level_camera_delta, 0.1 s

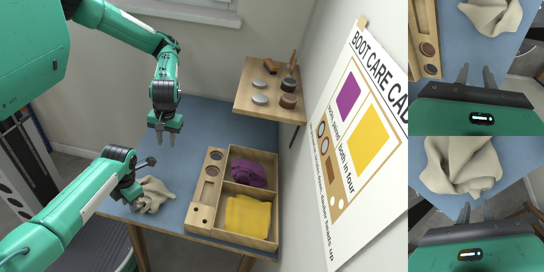R -189 684 424, 0 100 -1, 76 -1 -65, 28. L -94 596 626, 0 100 0, -97 0 23, 34. Base. Camera 731, 5 66 75, 100 -7 0

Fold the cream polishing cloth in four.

R500504500500500500500 L500500500
